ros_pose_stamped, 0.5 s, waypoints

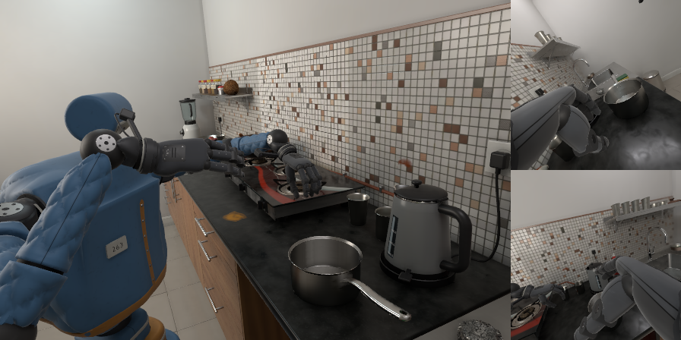R 489 -46 351, 4 83 -56, 97 10 21, 96, tips 17 -13 122, 29 106 124, 6 107 125, -18 107 121. L 586 295 167, 22 -29 -93, -77 54 -35, 43, tips 16 -17 124, 26 -77 125, 6 -77 125, -15 -77 121. Camera 839 -631 525, -38 88 -28, 92 38 -8
right_pose: {position: {x: 0.4890, y: -0.0459, z: 0.3514}, orientation: {x: -0.556, y: -0.685, z: -0.378, w: 0.280}}
right_gripper: {position: 0.0960}
right_thumb: {thumb_x: 0.0168, thumb_y: -0.0127, thumb_z: 0.1219}
right_index: {index_x: 0.0291, index_y: 0.1059, index_z: 0.1235}
right_middle: {middle_x: 0.0056, middle_y: 0.1070, middle_z: 0.1246}
right_ring: {ring_x: -0.0180, ring_y: 0.1068, ring_z: 0.1211}
left_pose: {position: {x: 0.5859, y: 0.2945, z: 0.1669}, orientation: {x: -0.444, y: 0.876, z: -0.184, w: 0.034}}
left_gripper: {position: 0.0430}
left_thumb: {thumb_x: 0.0165, thumb_y: -0.0172, thumb_z: 0.1238}
left_index: {index_x: 0.0262, index_y: -0.0767, index_z: 0.1248}
left_middle: {middle_x: 0.0056, middle_y: -0.0768, middle_z: 0.1247}
left_ring: {ring_x: -0.0153, ring_y: -0.0772, ring_z: 0.1210}

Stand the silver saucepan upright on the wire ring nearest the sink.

right_pose: {position: {x: 0.4890, y: -0.0461, z: 0.3514}, orientation: {x: -0.555, y: -0.685, z: -0.379, w: 0.280}}
left_pose: {position: {x: 0.6422, y: 0.1691, z: 0.1415}, orientation: {x: -0.282, y: 0.939, z: -0.189, w: 0.057}}
left_thumb: {thumb_x: 0.0165, thumb_y: -0.0170, thumb_z: 0.1238}
left_index: {index_x: 0.0265, index_y: -0.0767, index_z: 0.1247}
left_middle: {middle_x: 0.0056, middle_y: -0.0765, middle_z: 0.1246}
left_ring: {ring_x: -0.0155, ring_y: -0.0766, ring_z: 0.1210}
